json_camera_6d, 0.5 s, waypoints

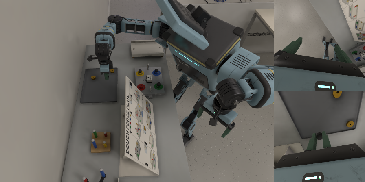R -185 -90 1232, 0 64 77, -6 -77 64, 20. L 306 136 814, 1 63 77, -66 -58 48, 110. Base. Camera 1006, -1 -63 -77
{"right": {"position": [-0.185, -0.090, 1.232], "rotation": [-0.998, 0.048, -0.036, -0.060, -0.770, 0.636], "gripper": 0.020}, "left": {"position": [0.306, 0.136, 0.814], "rotation": [-0.754, 0.511, -0.413, -0.657, -0.581, 0.481], "gripper": 0.110}, "base": [0.000, 0.000, 0.000]}

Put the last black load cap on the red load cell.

{"right": {"position": [-0.014, -0.080, 1.230], "rotation": [-0.998, 0.054, -0.029, -0.060, -0.771, 0.635], "gripper": 0.000}, "left": {"position": [0.306, 0.136, 0.814], "rotation": [-0.754, 0.511, -0.412, -0.657, -0.580, 0.481], "gripper": 0.110}, "base": [0.000, 0.000, 0.000]}
